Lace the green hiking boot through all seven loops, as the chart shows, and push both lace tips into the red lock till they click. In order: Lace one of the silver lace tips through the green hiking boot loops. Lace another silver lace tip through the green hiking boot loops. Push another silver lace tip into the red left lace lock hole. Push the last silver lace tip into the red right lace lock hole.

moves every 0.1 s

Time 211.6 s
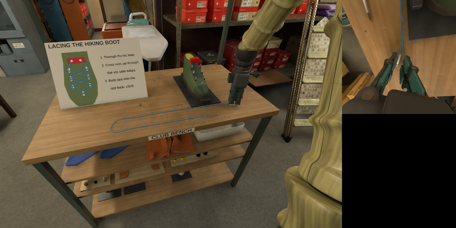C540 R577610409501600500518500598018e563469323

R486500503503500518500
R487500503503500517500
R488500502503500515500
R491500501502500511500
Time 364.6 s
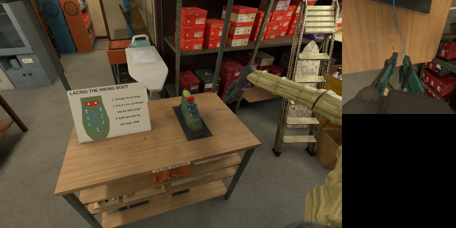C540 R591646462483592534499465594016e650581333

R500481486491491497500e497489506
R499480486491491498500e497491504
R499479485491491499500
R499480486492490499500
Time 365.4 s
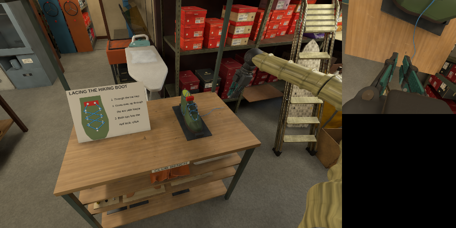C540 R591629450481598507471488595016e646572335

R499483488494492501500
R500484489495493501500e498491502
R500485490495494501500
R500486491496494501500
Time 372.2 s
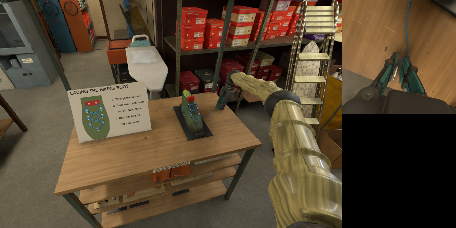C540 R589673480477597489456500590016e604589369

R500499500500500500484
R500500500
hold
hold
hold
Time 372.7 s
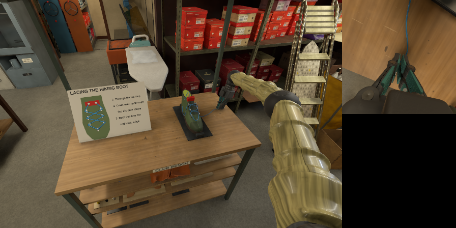C540 R590673480477597489456500590005e604589369

hold
R499493499
R499484499
R499473499500501501500
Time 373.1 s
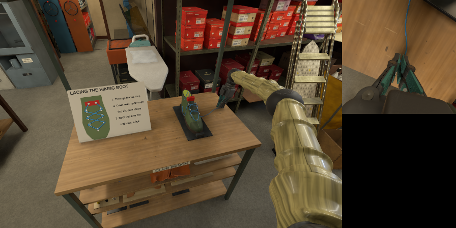C540 R589669480477597489457500590005e605587369

R498466499500502504500
R495465498500503508500
R493468498500505512500
R492471497500507515500
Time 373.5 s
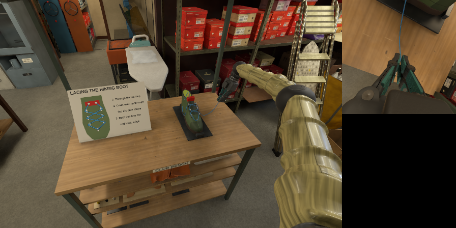C540 R587655479463593491463494593005e611582366

R491472497500507518500
R490473497500507518500e518504489
R490474497500508518500e520508488
R490475496500508519500e521507487
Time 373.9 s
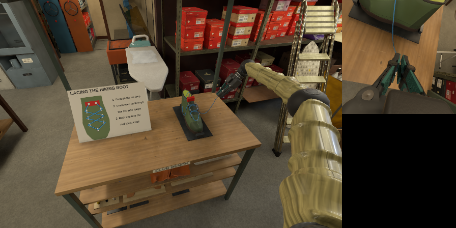C540 R583644478440580497476486596005e619582361

R490475496500508519500
R490473496500508519500
R490474496500508519500
R490475496500508519500
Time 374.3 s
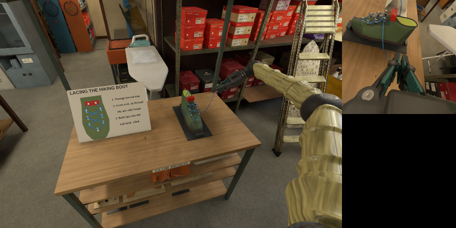C540 R579633477421561505492482598005e627584355

R489475496500507518500
R488475495500508518500
R488474495501508518500
R488475495501508518500
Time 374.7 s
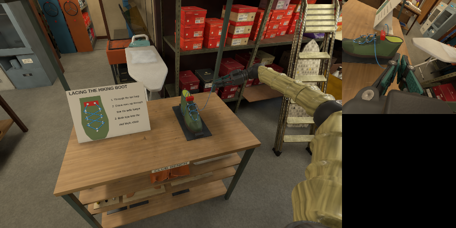C540 R574624475410542514506481598005e634586347

R487476495500508518500
R484477495500508519500
R482479494501508519500
R479484494501508518500
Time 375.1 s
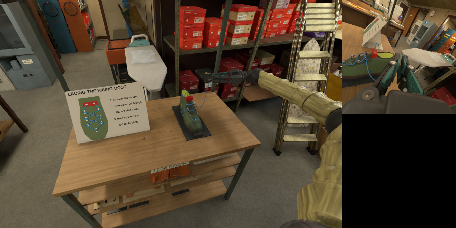C540 R565614472404513526524485596005e639588339

R475489494500508518500
R472492494500507518500e504519492
R470493494501507518500e501523495
R471495495501508518500
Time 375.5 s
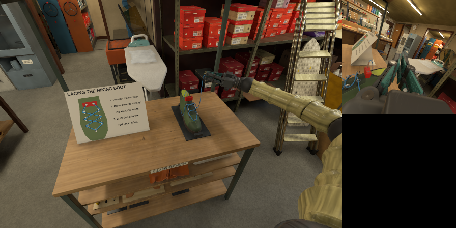C540 R554610470408489536537493593005e641594335

R474496495500507516500
R481498497500505512500
R488499498500504508500
R494500499
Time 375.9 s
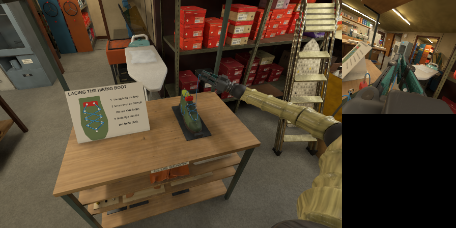C540 R548609469413475543544500590005e642600335

R499501500500501502500
hold
hold
hold
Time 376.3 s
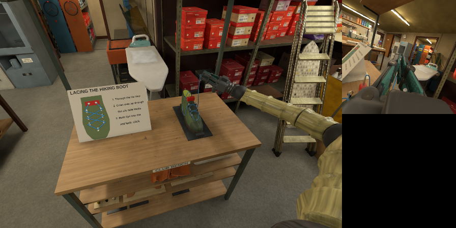C540 R551608470414474543545500589005e646601336

hold
R504502501
R502501501
R500500500
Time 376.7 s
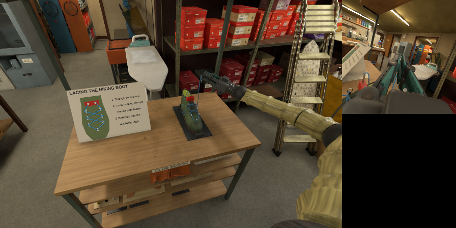C540 R551610471414474543545500589005e644601336

hold
hold
hold
hold
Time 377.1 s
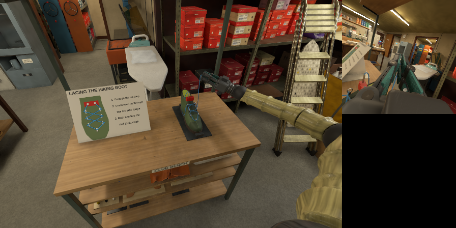C540 R551610470414474543545500589005e643601336

hold
R499500499
R498501498
R494503494
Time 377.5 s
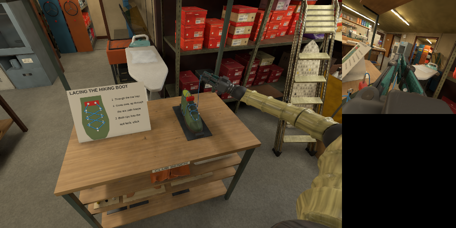C540 R551610470414474543545500589005e644601336

R489505487
R482508479
R476511473
R474514472
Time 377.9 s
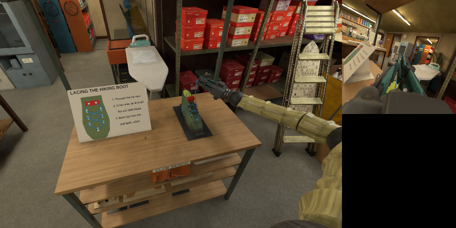C540 R543614461414474544545500589005e648602333

R477514476
R485515483501499499500
R492516491
R496513496
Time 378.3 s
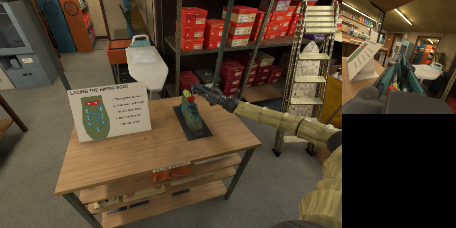C540 R537621455413474543544499590005e648604332

R498509499
hold
R499500499
hold
hold
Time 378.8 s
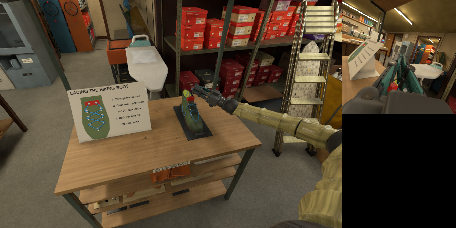C540 R537622455413474543544499590005e648605332

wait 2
R498499499
R497498499
R496497499
hold
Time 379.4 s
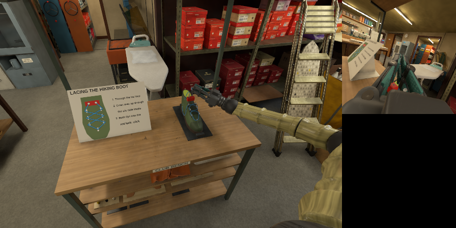C540 R536622455413474543544499590005e648605332

R498499499
hold
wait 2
R501501500
R502503500
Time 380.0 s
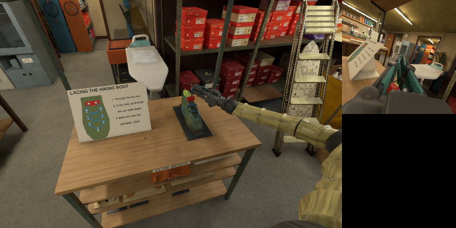C540 R536622455413474543544499590005e648605332

R502504500
R502504501
R501505501
R501505500
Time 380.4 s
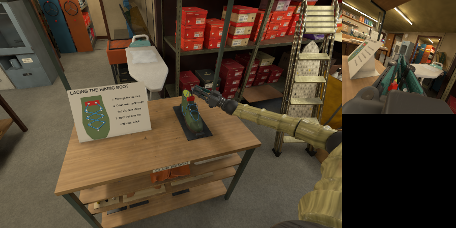C540 R537624455413474543544499590005e648605332

R500505500
R500504500
R499503499
hold
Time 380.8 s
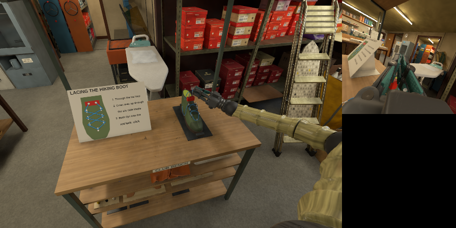C540 R538626455413474543544499590005e647606332

hold
R499503499
R499506500
R499508500
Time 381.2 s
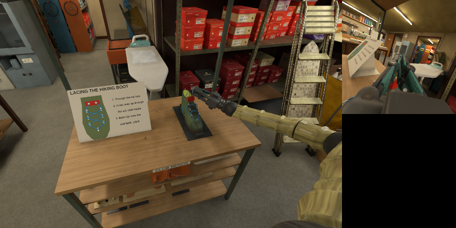C540 R538626455413474543544499590005e647607333

R499509499e499506499
R499510499
R499512499
hold
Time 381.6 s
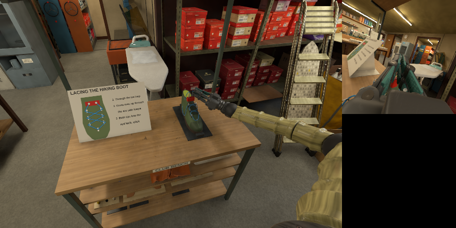C540 R538628456414473543545499590005e646609333

hold
hold
R498510499
R498512499
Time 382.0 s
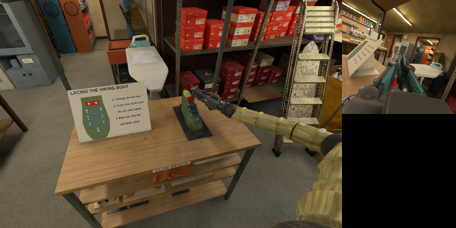C540 R538629456414472543545499589005e646609333

hold
hold
hold
R498503499
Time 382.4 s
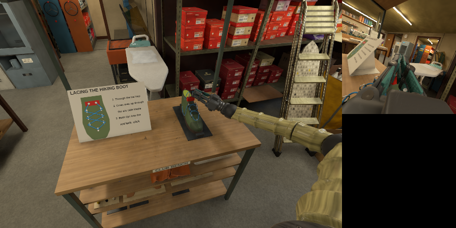C540 R538630455414473543545499589005e646609332

R498496499
hold
R499496499500500500510
R499496499500500501506
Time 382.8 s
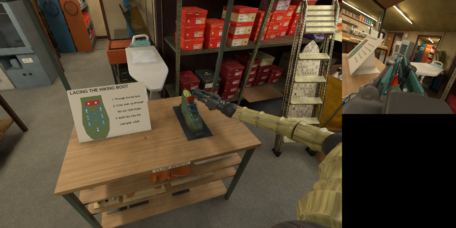C540 R538629455413475543545499590016e646608332

hold
R499500499
R500500499
R504499497
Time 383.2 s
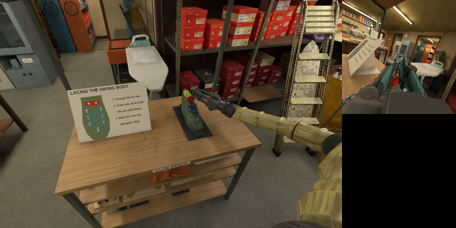C540 R538629455413474543544500590012e647608332

R508498496
R510492497
R509486499
R505480504
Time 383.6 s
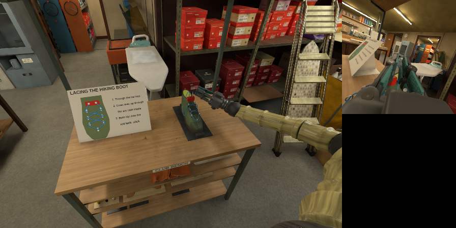C540 R542625454413474543545500590012e649605330

R500478507
R493484509
R487493508
R488501505
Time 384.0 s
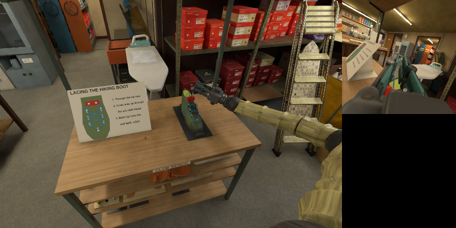C540 R539620458413474543544500590012e648604332

R493503502
R498502500
R500500500
hold
hold
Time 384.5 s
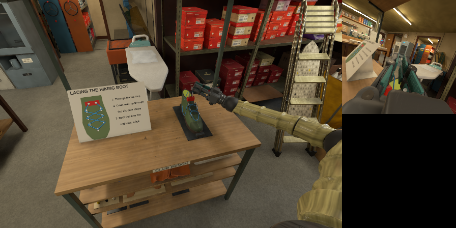C540 R538621459413474543544500590012e647605333

R499503499
R499506499
R499508500
R500508500
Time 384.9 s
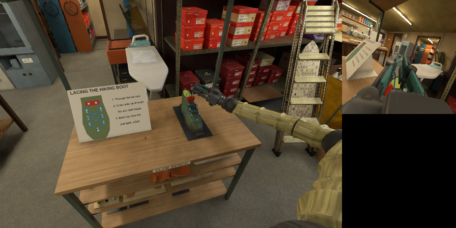C540 R538623459413474543544500590012e646606334

R500508499
R499509499
hold
R499508500
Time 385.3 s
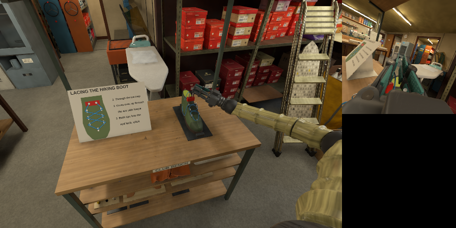C540 R538624459414473543544500590012e646607334

hold
hold
hold
R500508500
R500509500
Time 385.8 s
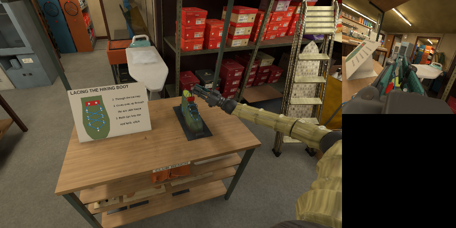C540 R538624459414473543544500590012e646607334

hold
hold
R500510500
R500512500
hold
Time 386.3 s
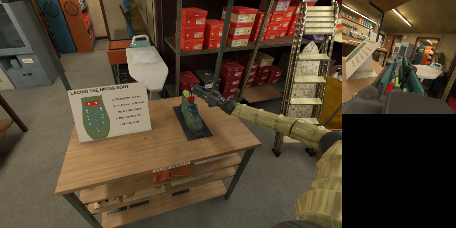C540 R538624459414472543544500590012e645608335

R500512500499500497500
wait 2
R500504500
R500497500
R500490500
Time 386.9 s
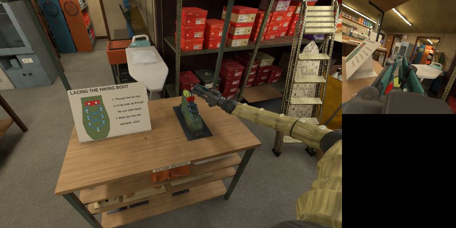C540 R538623459414473543545500590012e646607334

R499486499
R499488499
hold
hold
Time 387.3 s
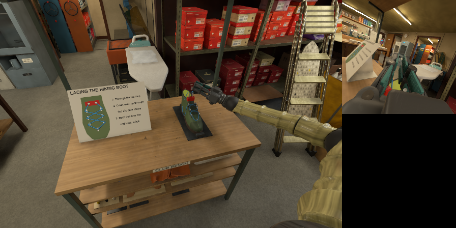C540 R538619459413474543545500590012e647604333

hold
hold
hold
R503496497500500500518
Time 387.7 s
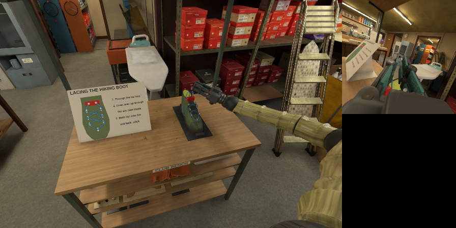C540 R538620459413474543544500590012e647604333

R510492494
R518485490
R524479487500500500540
R529473486500500500540
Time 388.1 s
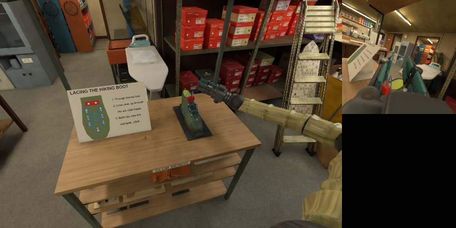C540 R545614455414474543545500589042e652599328

R530470484500499500540
R530470484501499500540
R528471485501500500530
R522477489
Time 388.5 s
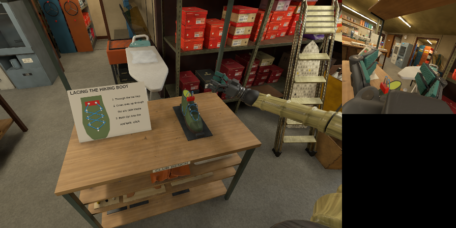C540 R559601448414474543545500589111e660590318

R514484492
R506492496
hold
hold
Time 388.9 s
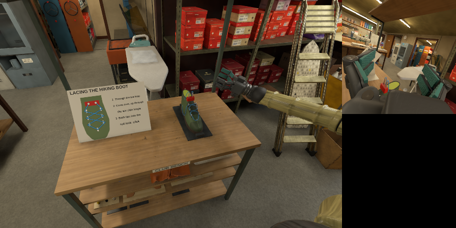C540 R562597446414474543545500589112e662587315

hold
hold
hold
R496499498
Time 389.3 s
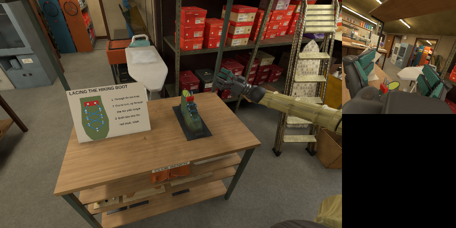C540 R561597446414474543545500589112e661587314

hold
hold
hold
hold
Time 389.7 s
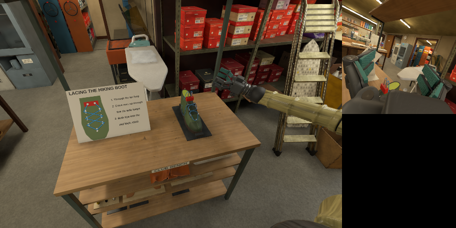C540 R560597445414474543545499590112e660587314

hold
hold
hold
hold
hold
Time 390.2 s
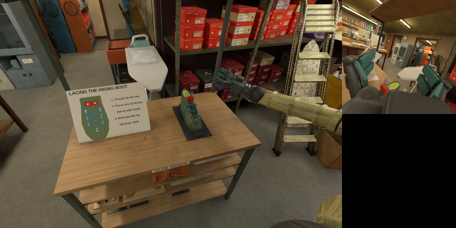C540 R560597445413474543545499590112e660587314

hold
hold
hold
hold
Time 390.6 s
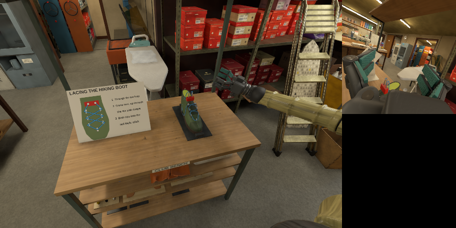C540 R561597446413474543545499590112e661587315

hold
hold
hold
hold
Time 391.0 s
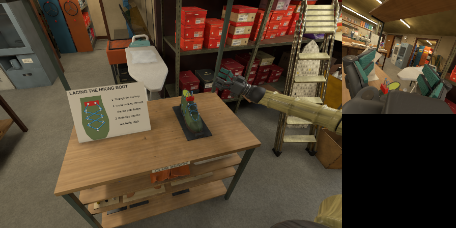C540 R561597446413474543545499590112e661587315

done
